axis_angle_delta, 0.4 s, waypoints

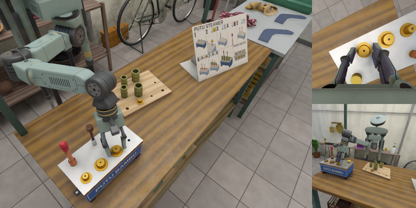R 818 -243 144, 28 -13 -95, -42 -91 0, 46. Base. Camera 1125 -448 781, -39 54 -75, 76 65 7

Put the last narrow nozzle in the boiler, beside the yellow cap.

position: -0.1 0.2 1.7
base: 0.0 0.0 0.0
